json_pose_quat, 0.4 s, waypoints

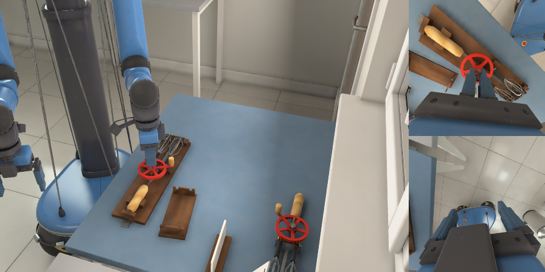R 588 -112 859, 0 0 -100, 0 -100 0, 94. L 527 232 847, 1 0 -100, -100 2 -1, 13. Camera 1436 212 1631, -77 15 -61, 19 98 0
{"right": {"position": [0.588, -0.112, 0.859], "rotation": [0.000, 1.000, 0.000, 0.000], "gripper": 0.094}, "left": {"position": [0.527, 0.232, 0.847], "rotation": [0.002, -0.699, 0.715, -0.003], "gripper": 0.013}}

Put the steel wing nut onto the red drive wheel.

{"left": {"position": [0.528, 0.233, 0.841], "rotation": [-0.001, -0.699, 0.715, 0.000], "gripper": 0.000}}
